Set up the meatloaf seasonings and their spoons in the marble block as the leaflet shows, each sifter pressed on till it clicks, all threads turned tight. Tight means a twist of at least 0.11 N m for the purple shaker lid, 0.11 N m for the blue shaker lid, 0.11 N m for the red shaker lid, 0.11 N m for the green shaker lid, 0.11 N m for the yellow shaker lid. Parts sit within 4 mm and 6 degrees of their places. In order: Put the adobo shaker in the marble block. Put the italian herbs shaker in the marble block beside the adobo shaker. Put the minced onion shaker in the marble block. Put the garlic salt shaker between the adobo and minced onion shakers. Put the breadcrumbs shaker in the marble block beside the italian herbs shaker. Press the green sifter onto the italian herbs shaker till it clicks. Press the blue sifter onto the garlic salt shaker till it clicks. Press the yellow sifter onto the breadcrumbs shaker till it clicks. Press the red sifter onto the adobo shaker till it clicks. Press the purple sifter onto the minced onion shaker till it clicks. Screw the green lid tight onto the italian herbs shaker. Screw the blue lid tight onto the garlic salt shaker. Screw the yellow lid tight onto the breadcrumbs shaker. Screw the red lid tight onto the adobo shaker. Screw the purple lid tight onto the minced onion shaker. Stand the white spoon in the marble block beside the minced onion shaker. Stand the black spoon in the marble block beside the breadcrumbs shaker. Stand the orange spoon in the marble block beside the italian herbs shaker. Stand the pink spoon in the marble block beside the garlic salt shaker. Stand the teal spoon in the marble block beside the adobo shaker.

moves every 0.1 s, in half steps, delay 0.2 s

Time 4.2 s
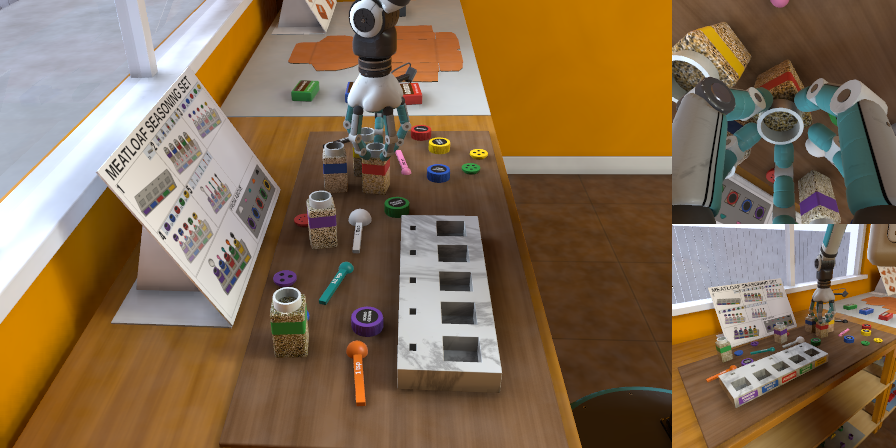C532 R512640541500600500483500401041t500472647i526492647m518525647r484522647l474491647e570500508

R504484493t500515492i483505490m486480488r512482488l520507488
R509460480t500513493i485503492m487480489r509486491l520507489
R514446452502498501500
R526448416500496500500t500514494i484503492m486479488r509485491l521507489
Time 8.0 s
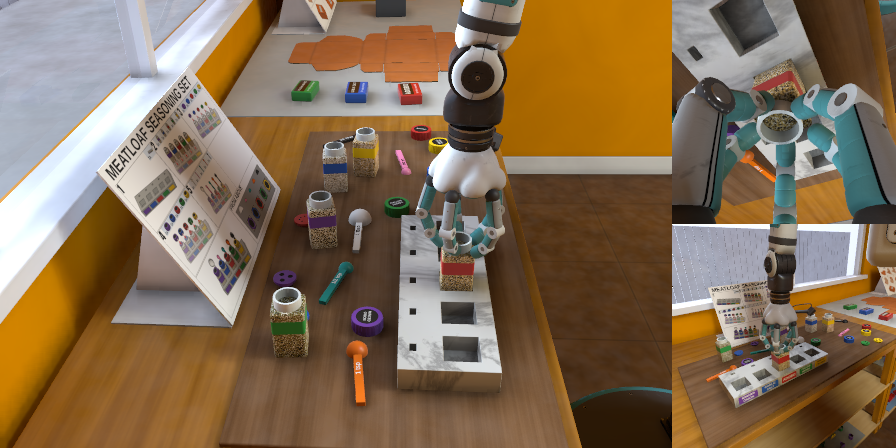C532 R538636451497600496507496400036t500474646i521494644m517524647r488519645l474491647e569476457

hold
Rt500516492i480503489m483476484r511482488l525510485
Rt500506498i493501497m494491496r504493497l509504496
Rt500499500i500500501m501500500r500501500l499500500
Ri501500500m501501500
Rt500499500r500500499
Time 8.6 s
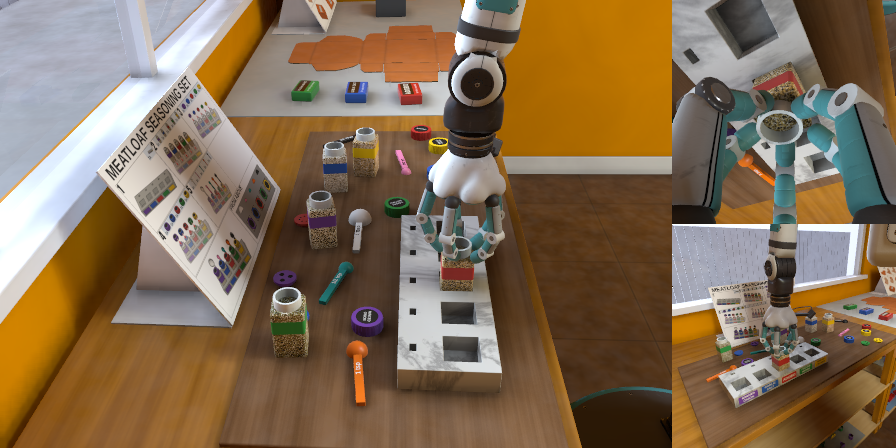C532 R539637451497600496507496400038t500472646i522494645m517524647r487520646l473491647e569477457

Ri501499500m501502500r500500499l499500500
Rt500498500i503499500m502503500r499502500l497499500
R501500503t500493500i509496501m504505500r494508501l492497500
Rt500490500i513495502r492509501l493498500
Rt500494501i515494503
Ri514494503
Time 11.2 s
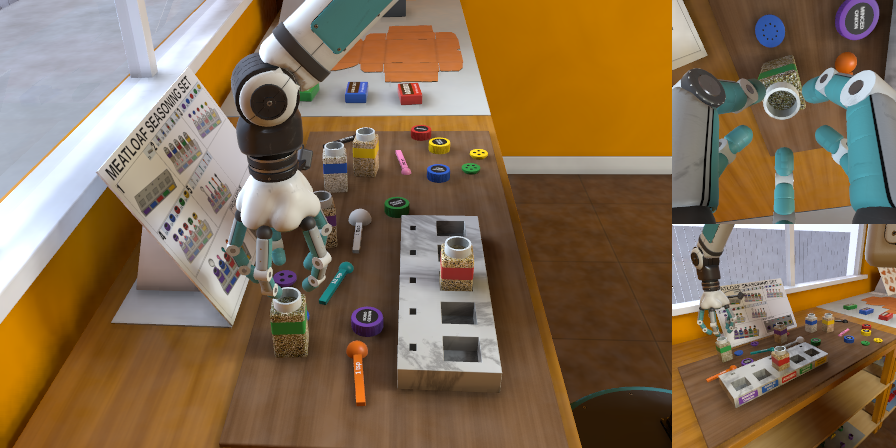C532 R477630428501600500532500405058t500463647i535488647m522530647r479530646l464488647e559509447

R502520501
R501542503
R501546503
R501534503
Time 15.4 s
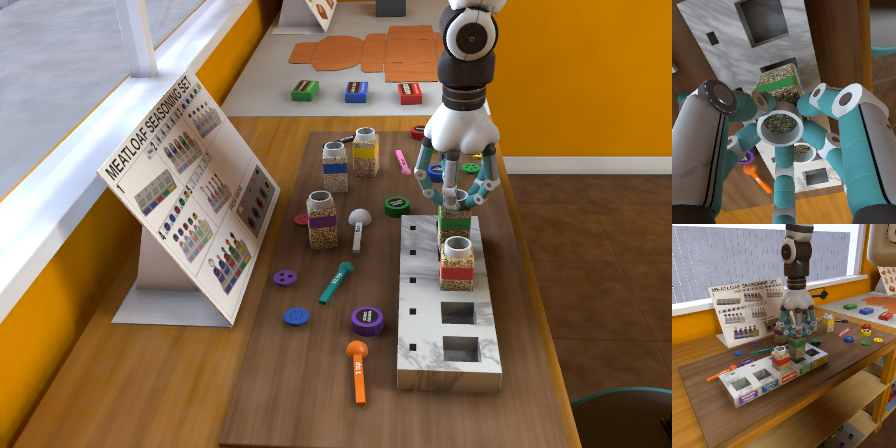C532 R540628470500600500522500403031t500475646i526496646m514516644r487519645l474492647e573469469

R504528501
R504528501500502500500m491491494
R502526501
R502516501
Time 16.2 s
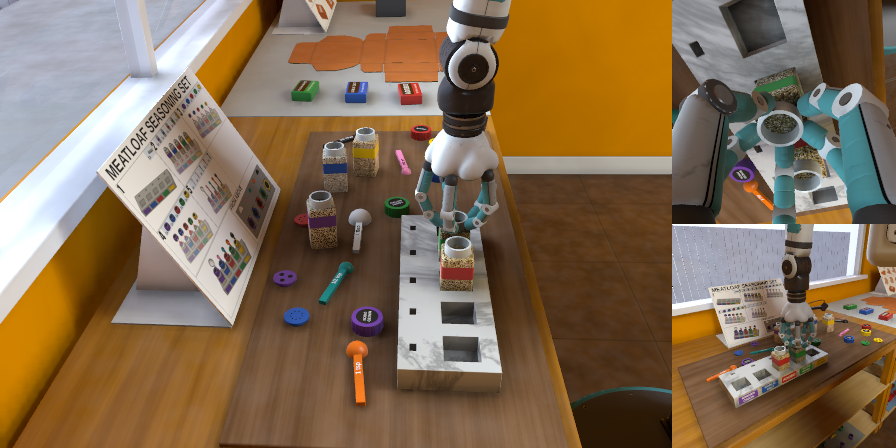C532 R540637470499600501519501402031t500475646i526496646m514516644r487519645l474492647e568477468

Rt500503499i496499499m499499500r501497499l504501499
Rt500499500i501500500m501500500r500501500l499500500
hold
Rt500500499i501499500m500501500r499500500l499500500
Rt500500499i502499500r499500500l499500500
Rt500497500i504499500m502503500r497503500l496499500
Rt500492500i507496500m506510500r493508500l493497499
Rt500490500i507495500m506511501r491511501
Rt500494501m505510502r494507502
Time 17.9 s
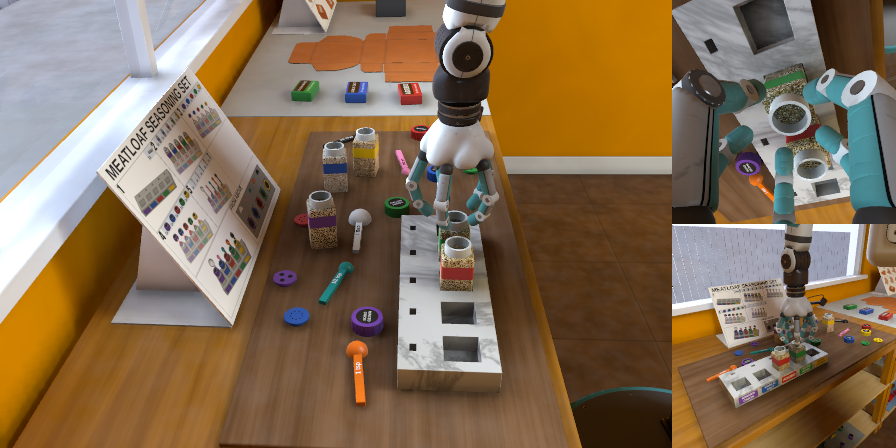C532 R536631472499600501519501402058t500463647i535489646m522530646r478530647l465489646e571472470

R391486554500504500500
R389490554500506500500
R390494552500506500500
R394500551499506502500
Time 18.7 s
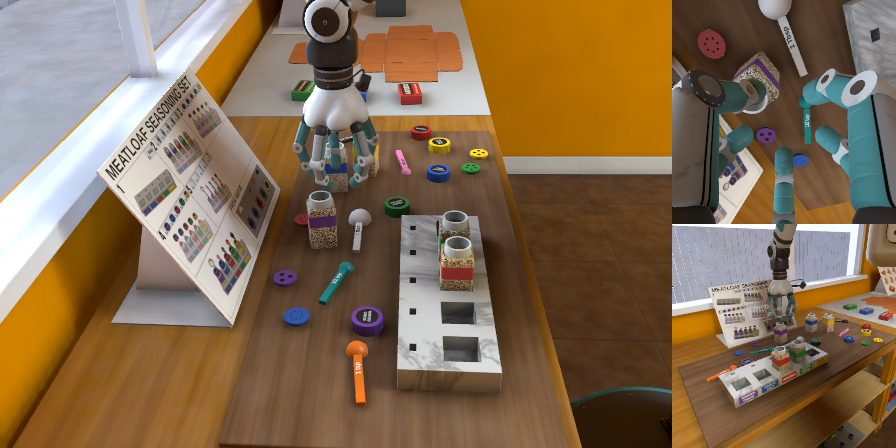C532 R490627494500600500512499401058t500463647i535489646m522530646r478530647l465489646e562495481

hold
hold
R502498501502500501500
R502498501
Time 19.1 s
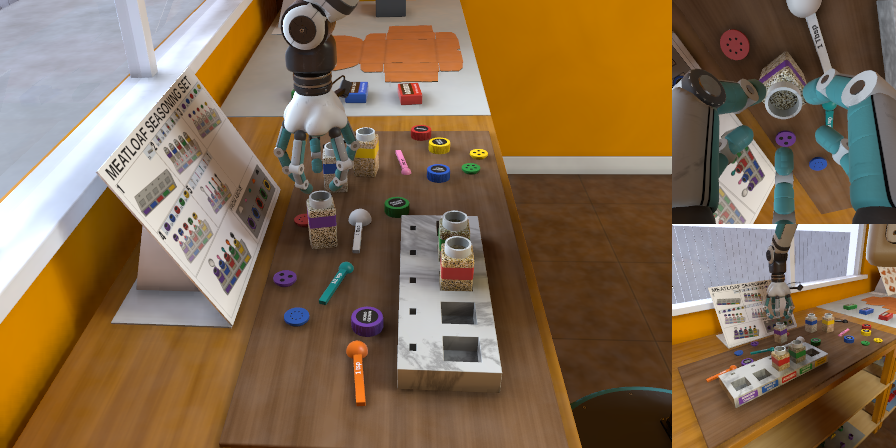C532 R487630495500600499511499401058t500463647i535489646m522530646r479530647l465489646e561498482

hold
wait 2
R503498499
hold
hold
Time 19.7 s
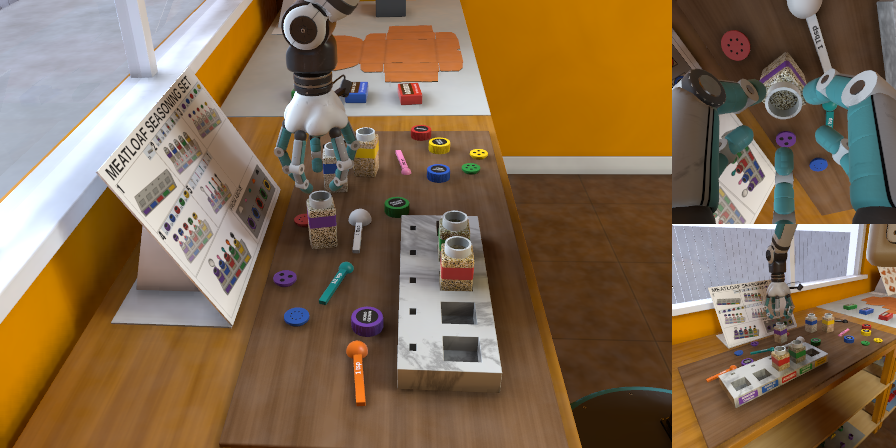C532 R487630495500600500511500401058t500463647i535489646m522530646r479530647l465489646e561498482

R500520500
R500542500
R503546499
R502536501
R502520501
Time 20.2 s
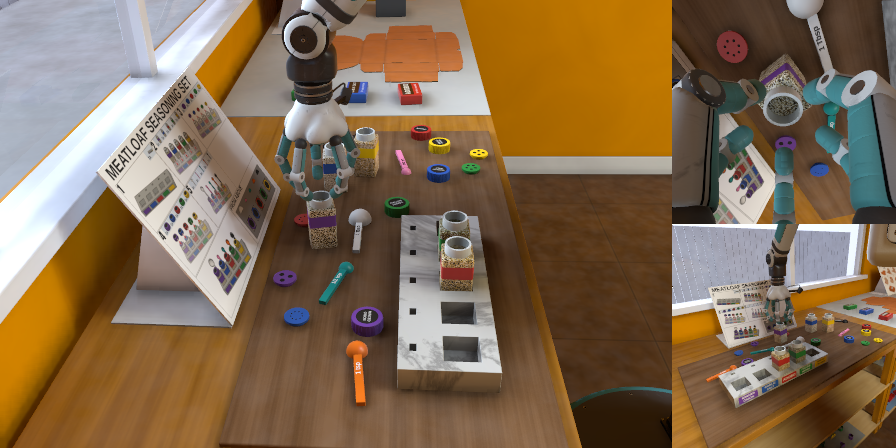C532 R486636495500600500511500401058t500463647i535489646m522530646r479530647l465489646e559504482

hold
hold
Rt500503499i499499500m499499500r501498500l501500500
Rt500506499i496501500m497496500r503495500l504501500
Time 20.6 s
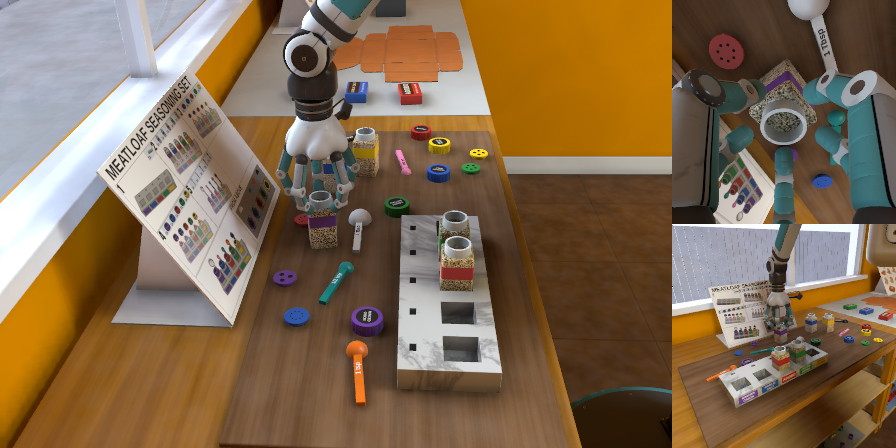C532 R486640495500600500511500401058t500463647i535489646m522530646r479530647l465489646e559506482

Rt500509500i493502500m495493500r505493500l508502500
Rt500510500i490503500m494492500r506491500l510503500
Rt500504500i491503500m497496500r503496500l504502500
Rt500500499i496501500m500499500r501499499l504502500
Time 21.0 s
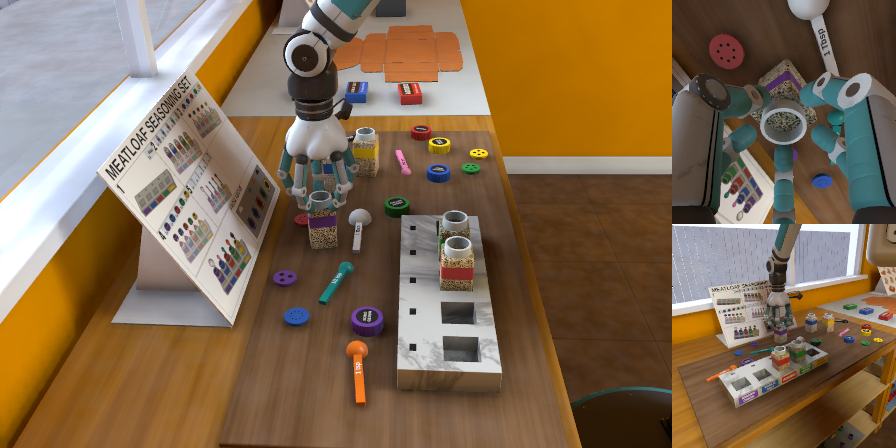C532 R486640495500600500511500401043t500472647i529491646m518525647r483524647l472490647e559506482

Rt500502499m499497499r502497499l501501500
Rt500513495i488504494m490486493r510485492l514504493
Rt500522490i476508486m483476485r517475484l526508485
Rt500527485i469510479m480470477r520470477l531510479
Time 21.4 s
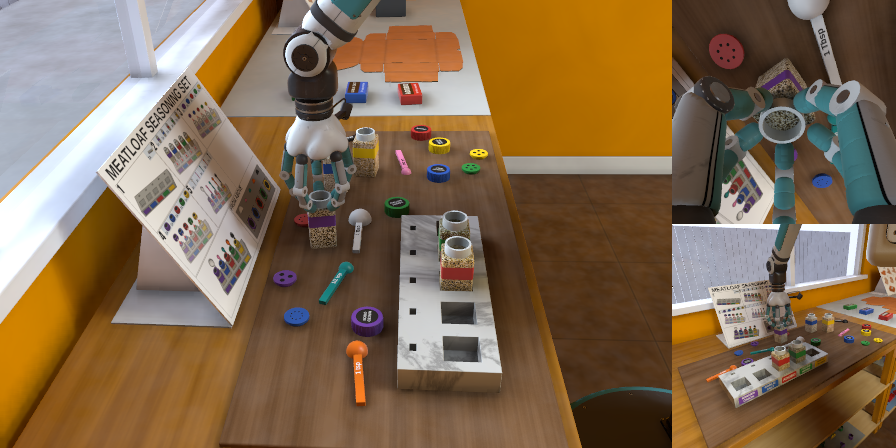C532 R486640495500600500511500401040t500472647i525492646m516524647r484523647l476492646e559506482

R503494499t500523487i471507481m485478483r516477483l527507483
R508474490t500520489i474505485m487481487r514481487l524507486
R517452474t500519490i476504486m488482488r513483488l522506487
R536446444500504500500i477503487m489483489r512484489l521506488
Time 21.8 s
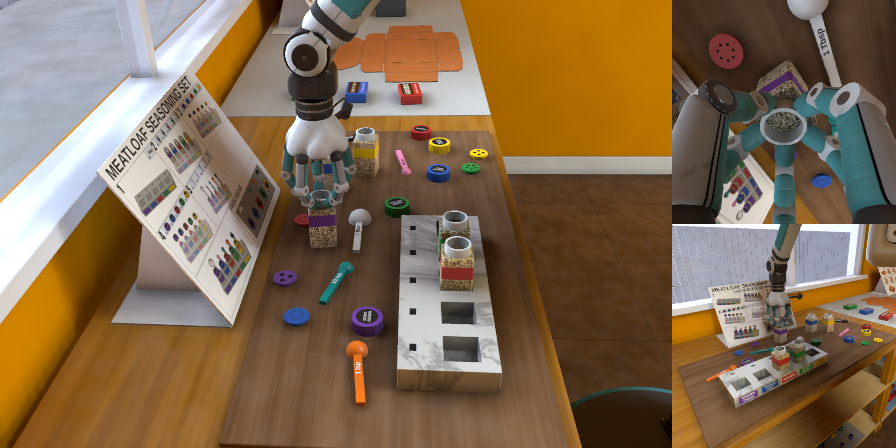C532 R487638494500600500511500401030t500475646i524494645m512519644r488518644l478493645e559504481

R556452415500506500500t500518491i478503488m490484490l520505489
R564466397500508500500r511485490
R569478390498508499500t500517491i479502488l520504489
R571486389499510497500i479502489m490485491r511486491l519504490
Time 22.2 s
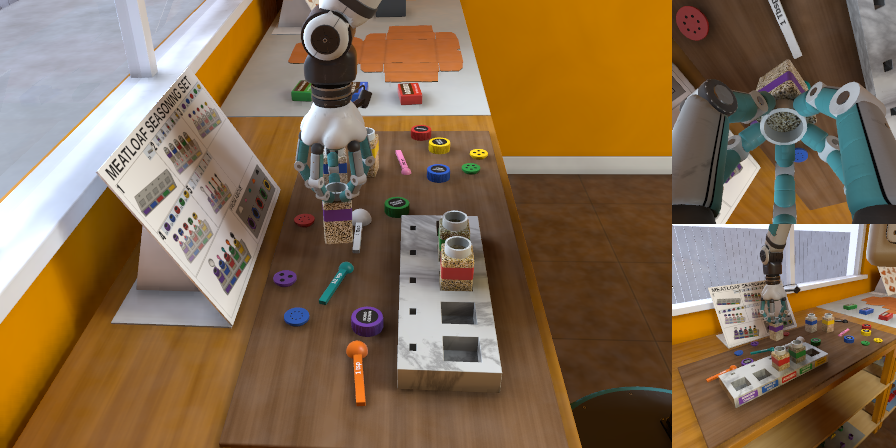C532 R497628477499600500507500400031t500475646i524493645m512519644r488518644l478493645e563487472

R571486389501510498500i478502489
R569486388500510500500
R569486388498510499500
R571488389498510499500i478502488r510486491l519503490
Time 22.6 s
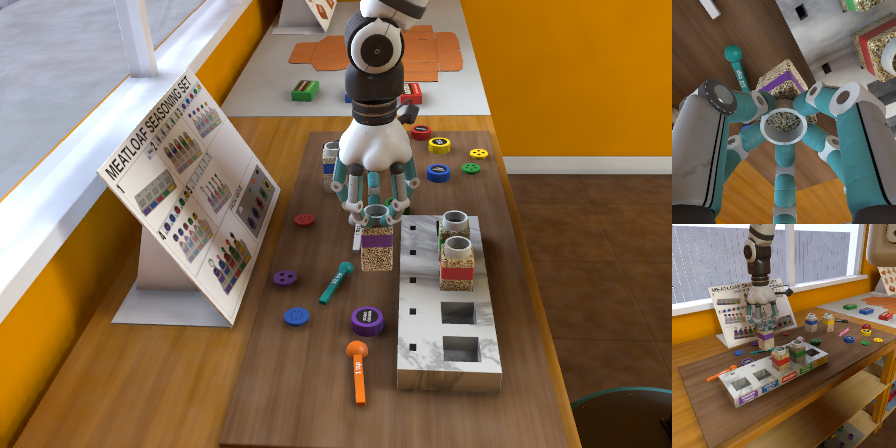C532 R512626452499600501499501400031t500475646i524493645m513519645r488518645l478493645e568478458

R570488391498510499500
R567492394498508499500
R563498401498508499500i478501489m491486491r510487492l518502491
R551512424
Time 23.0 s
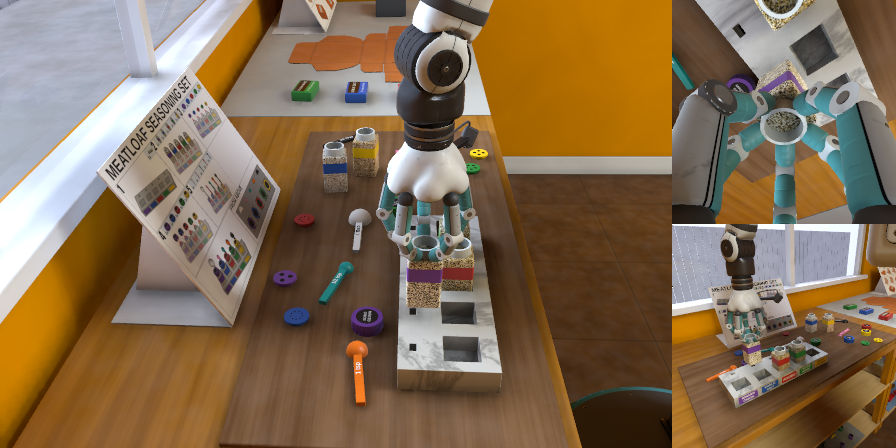C532 R527624427499600500492500400031t500475646i524493645m513519645r488518645l478493645e575472443

R534520450498504499500
R516514476
Ri478500489
hold
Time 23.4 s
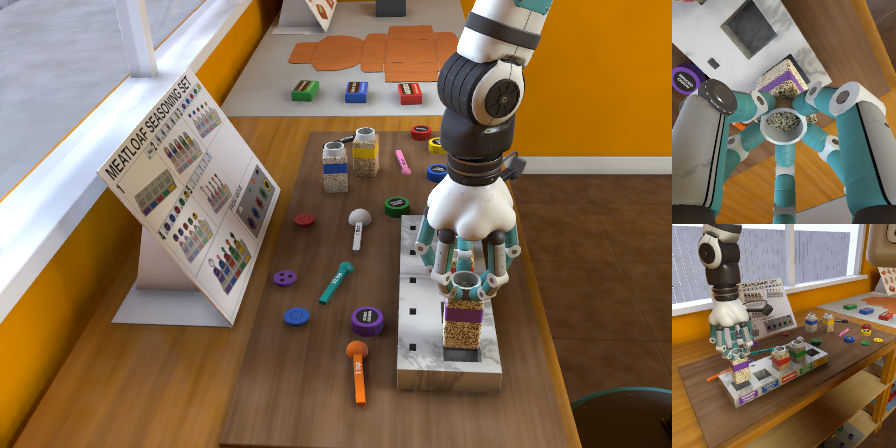C532 R534627414499600500489500401031t500474646i524493645m513519645r488519645l478493645e577474434

hold
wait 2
R501498503i477500488r510488492l518501491
R501498504
hold
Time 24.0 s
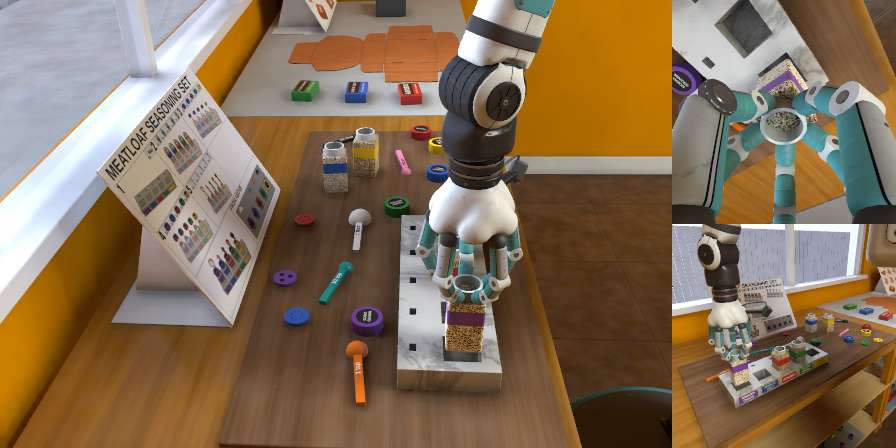C532 R534627414500600500489500401031t500474646i524492645m513519645r488519645l478493645e577474435

hold
hold
R502510501500496500500
R502524501503494499500
R502530501
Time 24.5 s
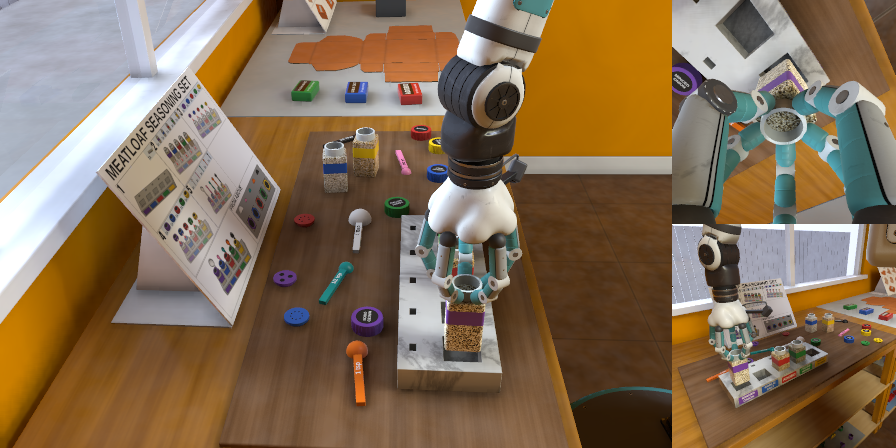C532 R534627415500600500489499401031t500474646i524492645m513519645r488519645l478493645e577475434

R502528501i477499488r510489493l519500491
R503528503
R501524503
R501514503
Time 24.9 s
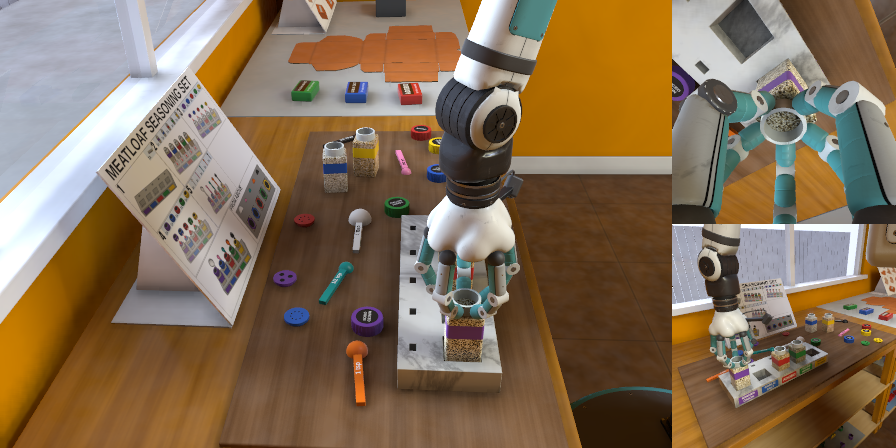C532 R534634414500600501491501400031t500474646i524492645m513519645r488519645l478492645e574480433

hold
Rt501518490i478499488m490488492r509489493
hold
R502500501t500514493i483499492m493491494r507492495l514501493
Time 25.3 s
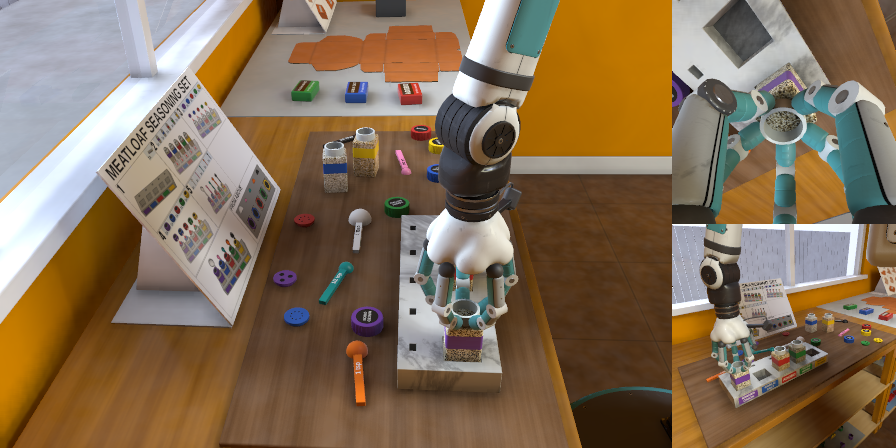C532 R534637414500600501491501400031t500474646i524492645m513519644r488518645l478492645e573482432

Rt500505498i494500498m498497498r502497499l505500498
Rt500499500i500500501m501500500r500501500l499500500
Ri500499500r500501500
Ri500499500m500501500r500501500
Rt500500499i501499500m500501500r500501500l500499500
R503500503t500498500i503499500m502503500r498503500l498499500
Rt500493499i508497500m505506500r494508500l492497500
Rt500491500i511496501m506508501r490512501l488496501
Rt500494500i510497501m505507501r489512501l488496501
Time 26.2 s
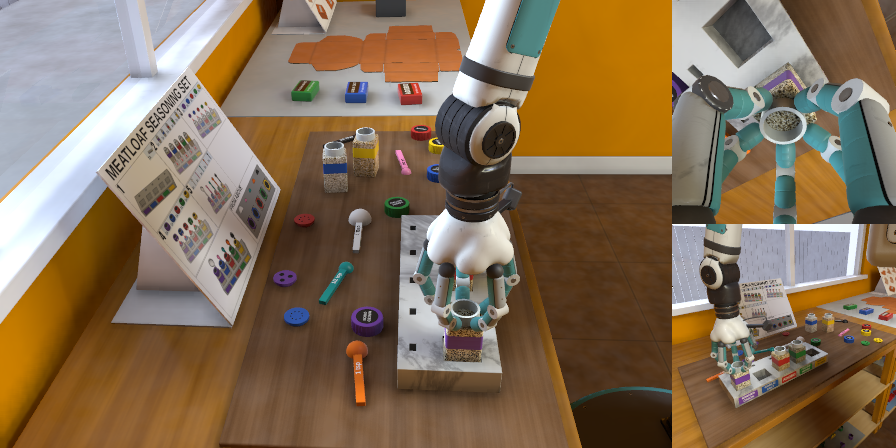C532 R534637414500600501491501400040t500469646i528491645m516522645r486522645l474491645e573482432

Ri504499501m505506502r490510502l494499501
Rm504505502r495504501l499500500
R501496504i499500500m504505502r501499501l501501500
R497476514m504505502r503497500
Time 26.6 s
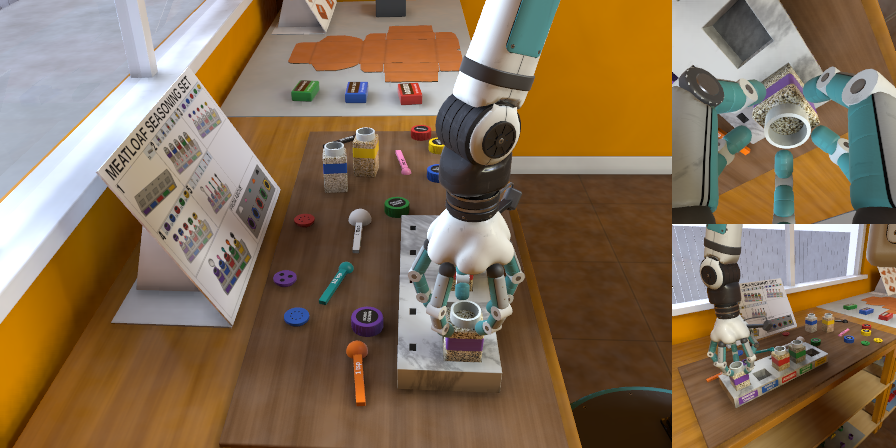C532 R534637414500600501491501400059t500463646i536488646m520528645r475533646l464488646e573482432

R492456531r503497500
R481452563m500499500
R470462595m498498499
R463476616
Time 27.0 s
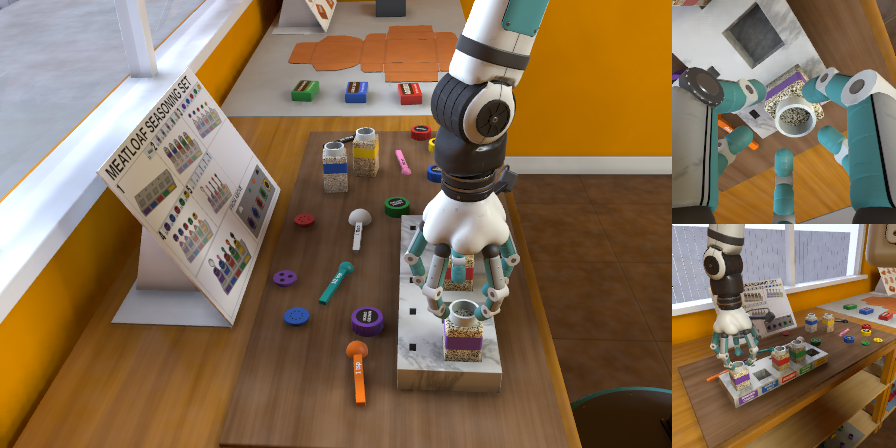C532 R532630422500600501491501400061t500463646i536488646m524532647r478531646l465489646e574476438

R461486624
R460494626500500500500
R460496626
R461496624
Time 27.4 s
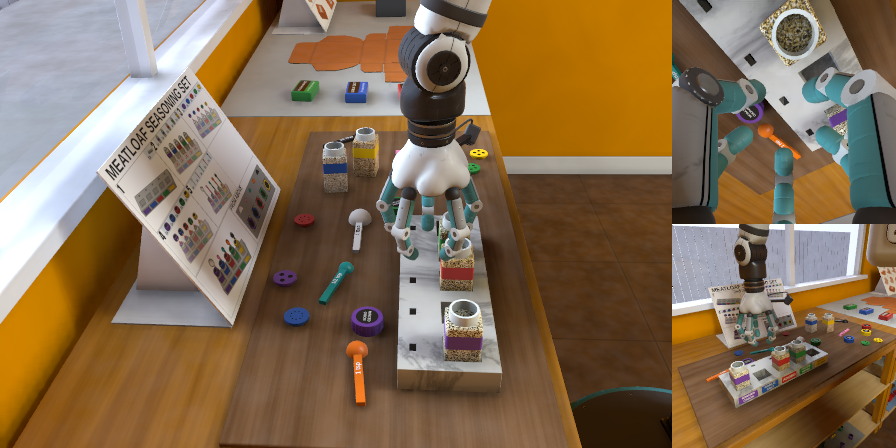C532 R523627448500600500491500400059t500463646i536488646m522530646r478530646l465489646e571474455

R461496624
R460496626
R462496626
R462496626
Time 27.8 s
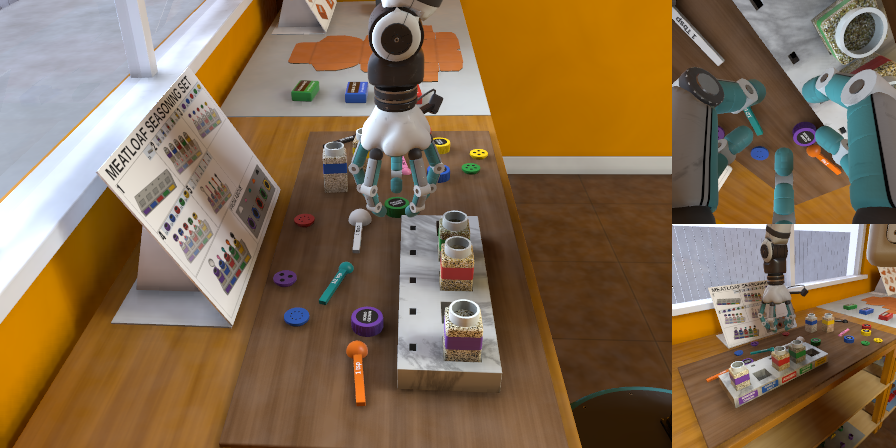C532 R514626476500600500491500400058t500463646i536488646m522530646r478530646l465489646e568477472

R460496626501502503500
R461496624
R459496623
R459496623
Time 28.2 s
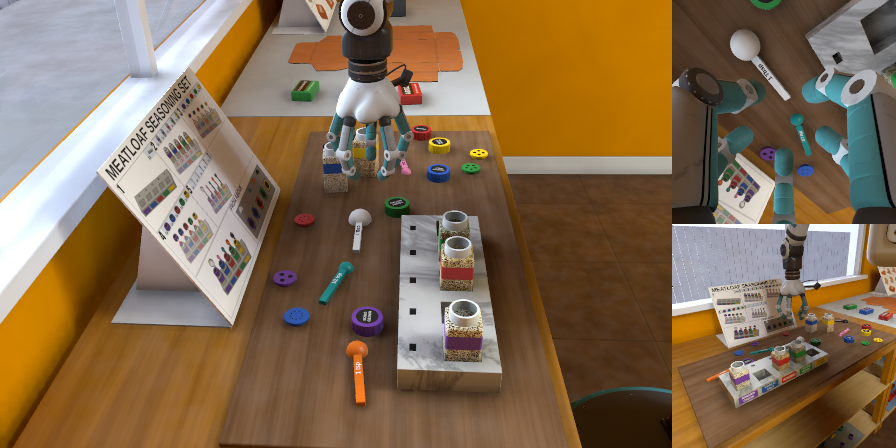C532 R505626504500600500491500400058t500463646i536488646m522530646r478530646l465489646e567484487

R461498624500500500500
R462502620
R465508611
R474518584
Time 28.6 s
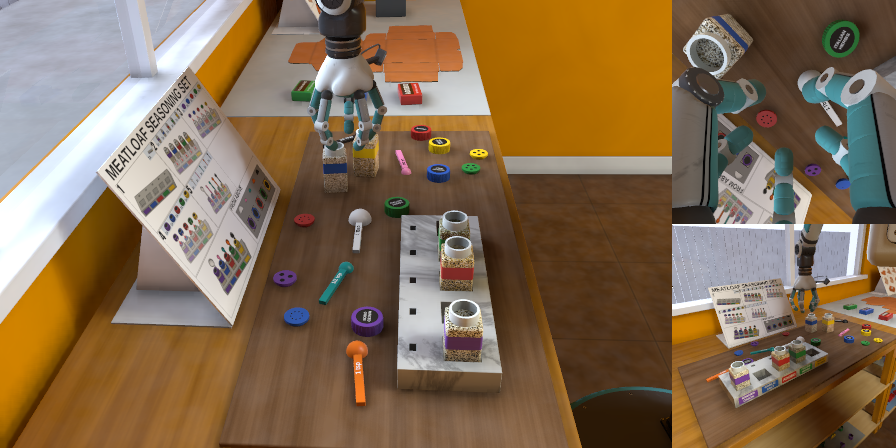C532 R496626531500600499491499400058t500463646i536488646m522530646r478530646l465489646e567496500

R483524556
R494516525
hold
R501496498
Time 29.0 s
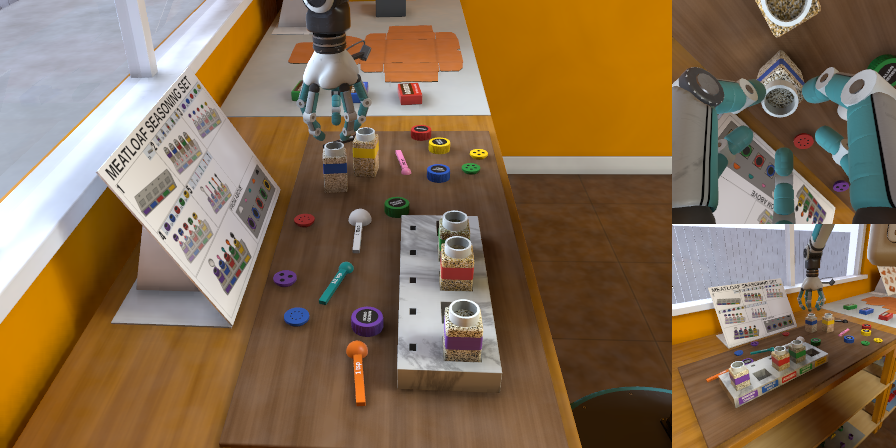C532 R492630545500600499491499400058t500463646i536488646m522530646r478530646l465489646e567509506

hold
R503502499
R501520496
R501538496502502501500
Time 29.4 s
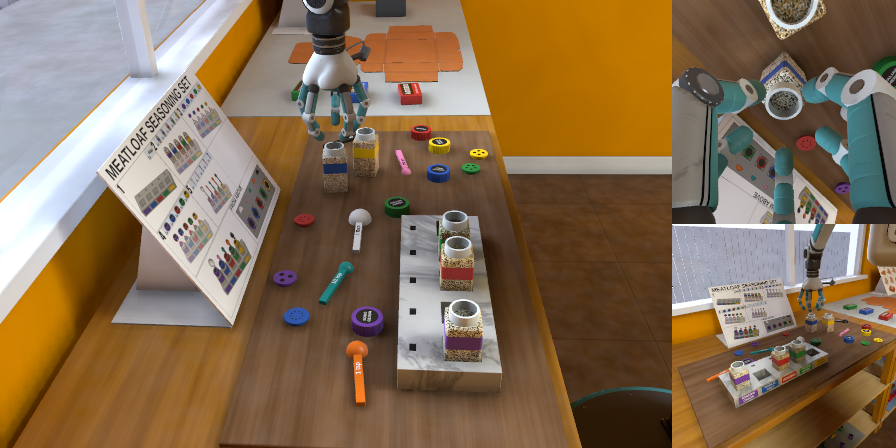C532 R492630545500600500491500400058t500463646i536488646m522530646r478530646l465489646e567509506

R501542496
R501534498
R503518499
R503504499
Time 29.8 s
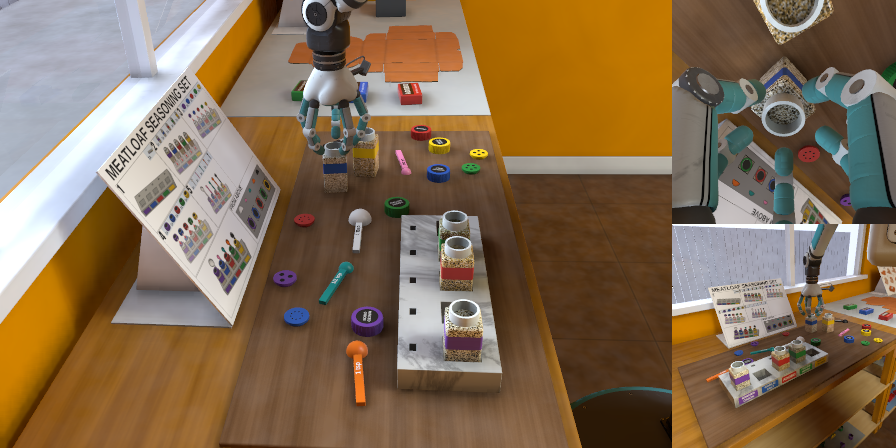C532 R492639544500600500490500401058t500463646i536488646m522530646r478530646l465489646e566517506

hold
R503498499
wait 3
R503498497
hold
hold
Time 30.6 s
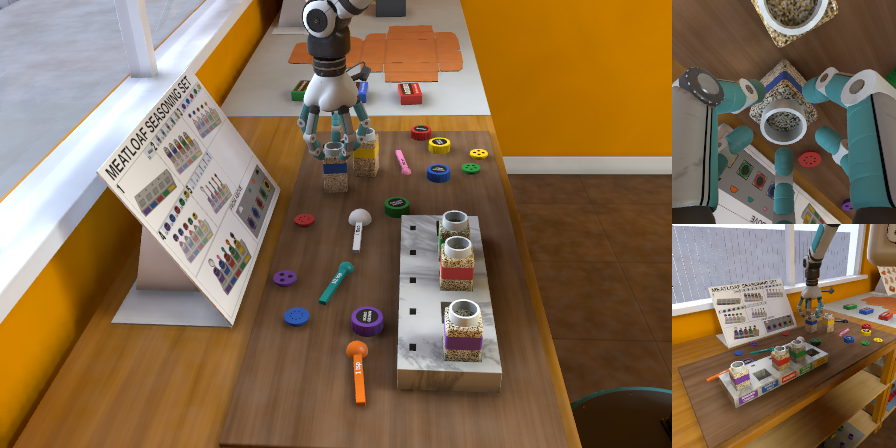C532 R492640544500600500490500401058t500463646i536488646m522530646r478530646l465489646e566517506

hold
Rt500503500i497501500m499498500r502498500l502501500
Rt500506500i494502500m497495500r504495500l506502500
Rt500509500i491503500m495492500r505492500l509503500
Rt500510500i490504500m494491500r506491500l510503500
Rt500506498i491503497m494492497r506492497l509502497
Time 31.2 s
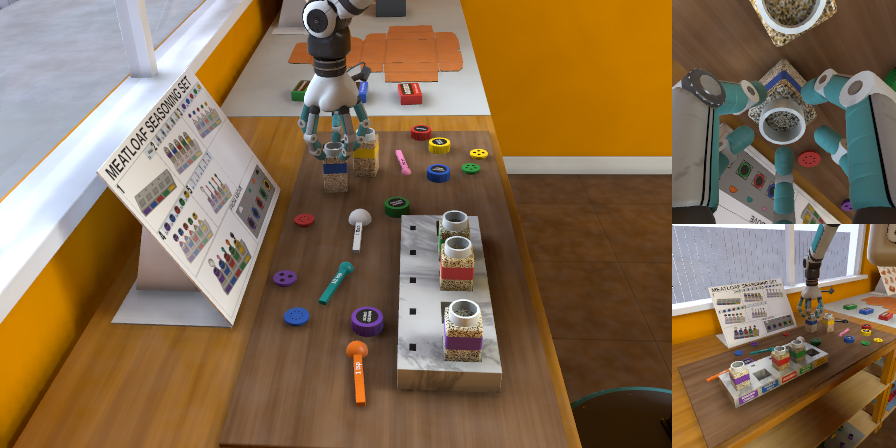C532 R492640544500600500490500401051t500467646i532489646m520528646r480527646l468490646e566517506

Rt500515493i480507489m487483489r514481488l520506489
Rt500521487i472509481m484478482r520473479l526508482
Rt500523486i470510480m484478482r521470476l527509481
R507492485t500524486i469510480m484477482r523469474l529509481
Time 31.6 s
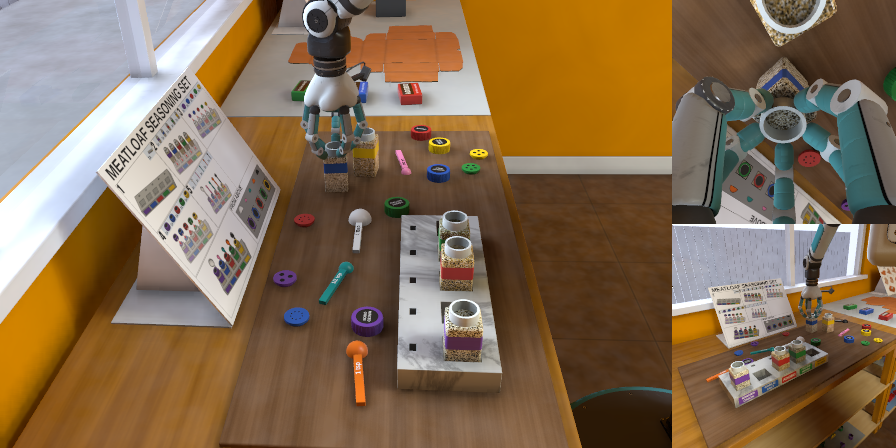C532 R492640544500600500490500401037t500473646i525492645m513518644r482524647l477493644e566517506

R517484463r524468473l529508481
R526472435i470508481
R536464411500502500500m484477482
R543458396
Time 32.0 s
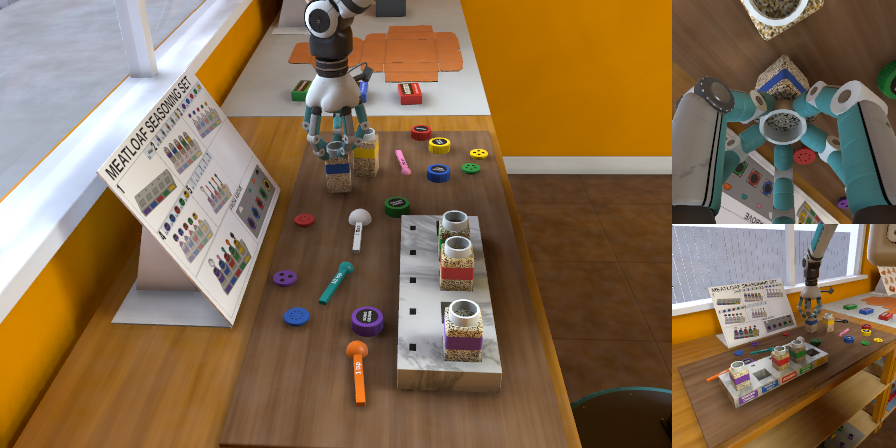C532 R494638539500600500490500401036t500474645i524493644m512518643r482524647l478494644e565508503

R548456388500502500500
R549456386498504499500
R549456386
R549456386499502497500
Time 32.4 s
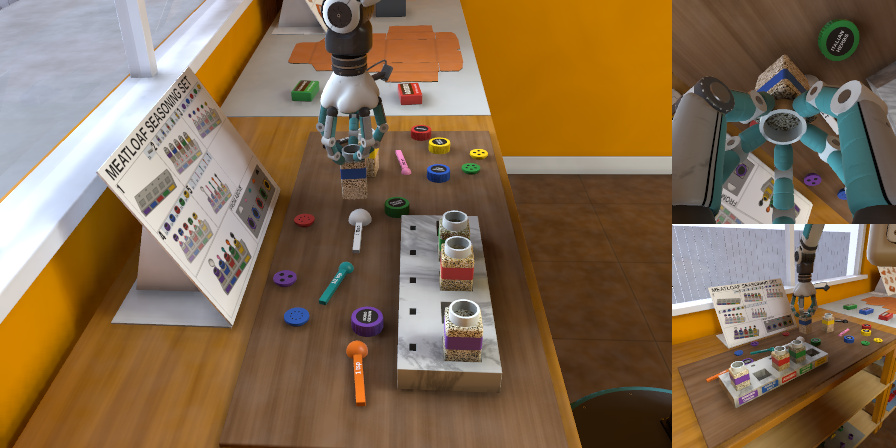C532 R503630515499600501488501401036t500474645i524493644m512518643r482524647l478494644e567487492

R549458386501504498500
R546458387i471508481r525468472l529507480
R546458387498502499500
R548456388498504499500
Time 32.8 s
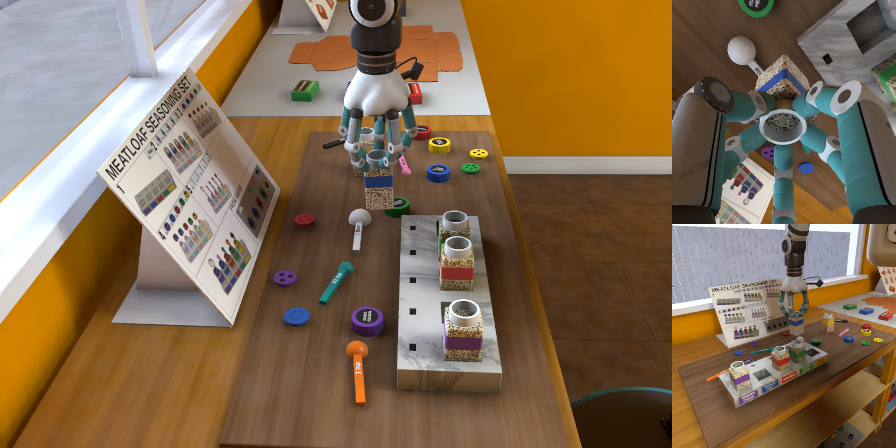C532 R513621490500600501485501401036t500474645i524493644m512518643r482524647l478494644e572473477

R548456388498504499500
R546458387
R546460387498502499500
R548474388498504499500
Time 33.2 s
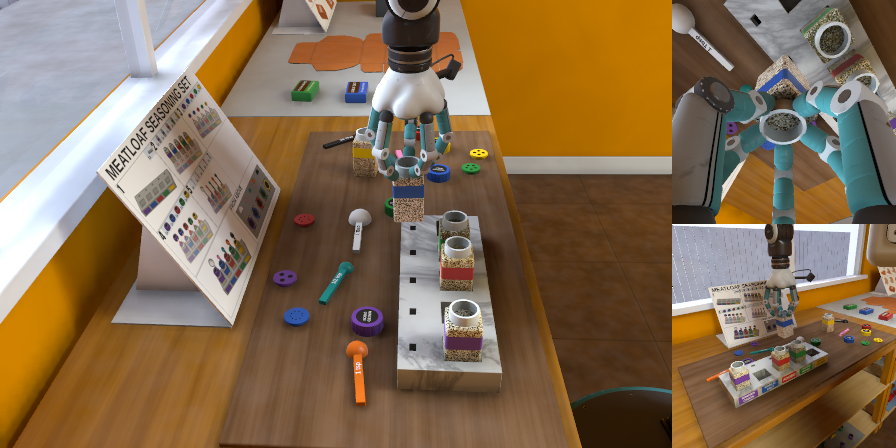C532 R523611465499600501483501401036t500474645i524493644m512518643r482524647l478494644e580462463

R548496388
R538532405499502497500
R526574435499502497500
R514590465498502499500i471507482r525468471
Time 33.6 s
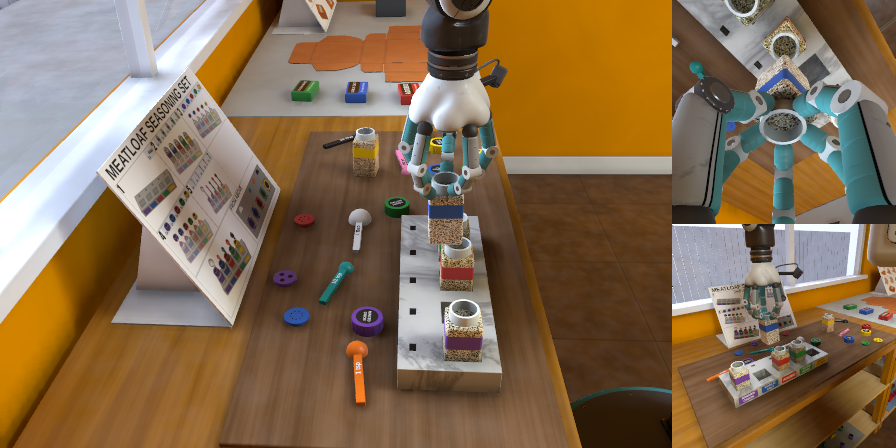C532 R533608439499600501481500402036t500474645i524493644m512518643r482524647l478494644e584459450

R506578487
R504550499
R503520503
hold
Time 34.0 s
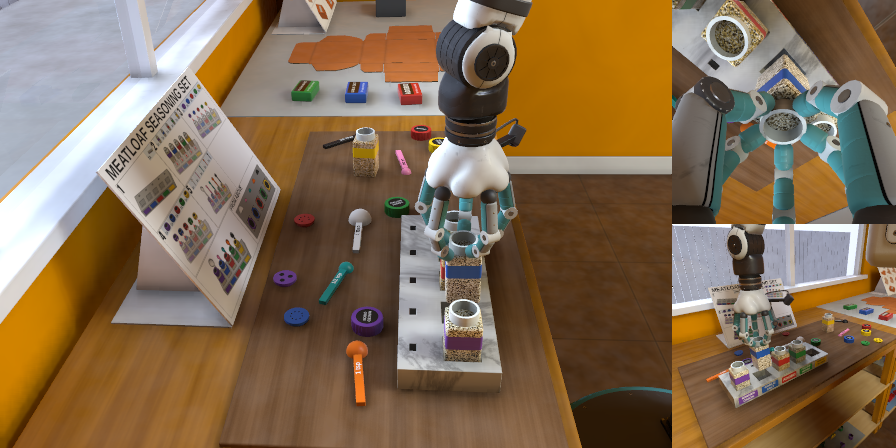C532 R536626432500600500480501402036t500474645i524493644m512518643r482525647l478494644e575471445

hold
hold
hold
R501498503i471507483r526468470
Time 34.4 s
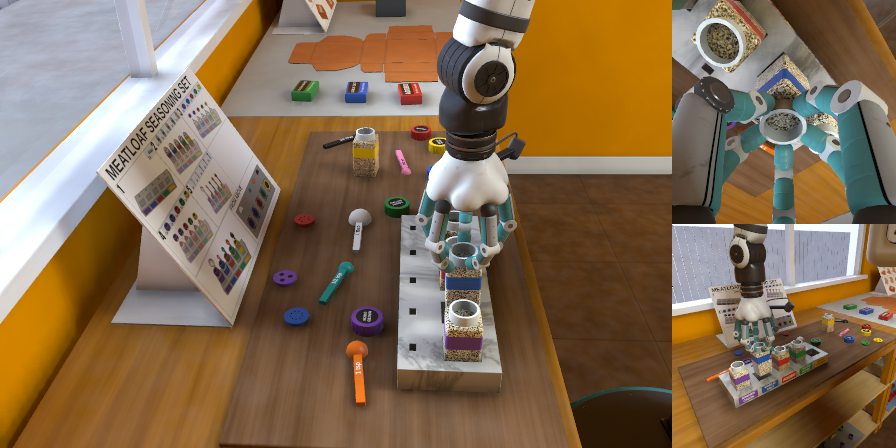C532 R536628432500600500480500402036t500474645i524493644m512518643r482525647l478494644e575471445

R501498504
hold
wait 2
R503510503496502505500
R503522503493502508500
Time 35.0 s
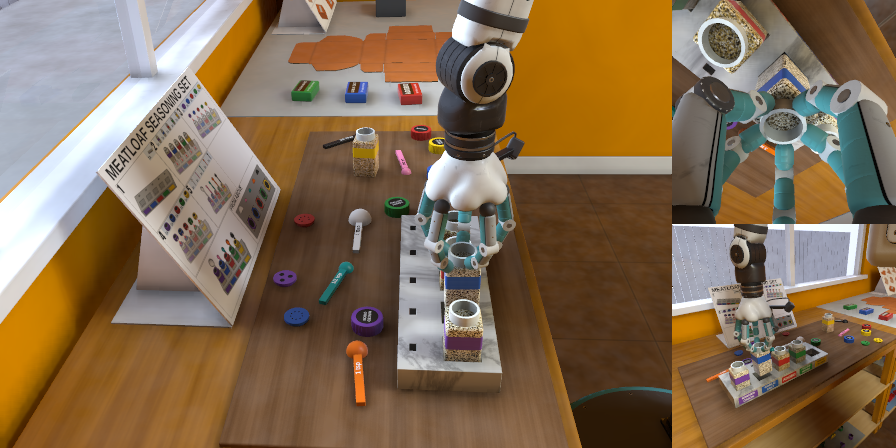C532 R536628433500600500480500402036t500474645i524492644m512518643r483525647l478494643e575471445

R503528503
R501530503
R501528503
R501524503
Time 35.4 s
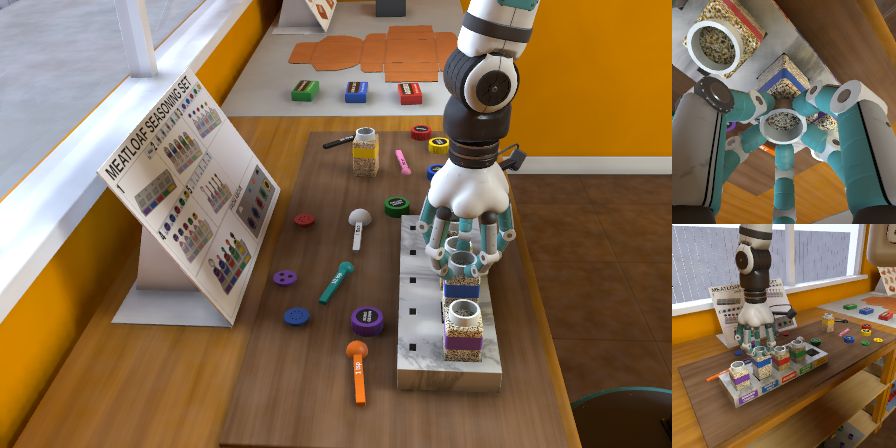C532 R536633433496600497479496402036t500474645i524492644m513518643r483525647l478494643e572476445

R502514501
Rt499523487i472509483m485477483r525467469
hold
hold
